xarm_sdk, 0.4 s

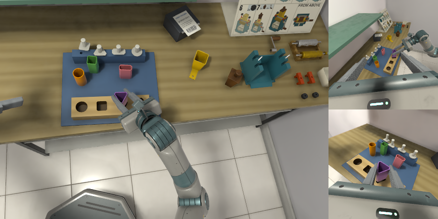R 622 -9 968, 54 61 -58, 75 -66 0, 40. L 492 230 1219, 64 -57 -51, -65 -76 4, 128. Base. Camera 318 -108 1773, 34 -7 -94, 22 -96 16
right.set_servo_cartesian([622.0, -9.1, 967.6, -179.9, -54.4, 48.7])
right.set_gripper_position(263)
left.set_servo_cartesian([491.6, 230.2, 1218.7, 175.7, -59.4, -36.8])
left.set_gripper_position(850)
base.move(0.0, 0.0, 0.0)

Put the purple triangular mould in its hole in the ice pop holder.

right.set_servo_cartesian([623.2, -9.4, 955.4, -179.9, -54.5, 48.7])
right.set_gripper_position(230)
left.set_servo_cartesian([491.6, 229.9, 1218.7, 175.7, -59.3, -36.8])
base.move(0.1, 0.0, 0.0)
